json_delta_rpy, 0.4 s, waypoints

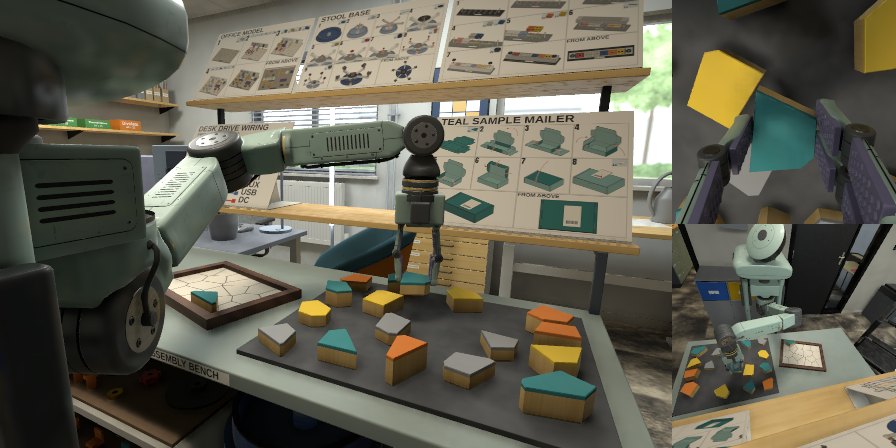R 683 -216 97, 1 0 -100, 32 -95 0, 48. Base. Camera 11 -396 310, 87 45 -18, 46 -89 1

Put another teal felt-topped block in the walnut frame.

{"arm": {"position": {"x": -23.0, "y": 97.6, "z": 8.1}, "rotation": {"roll": 0.3, "pitch": 0.8, "yaw": -28.9}, "grip": 0.32}, "base": {"forward": 0.0, "left": 0.1, "turn_left": 0.0}}
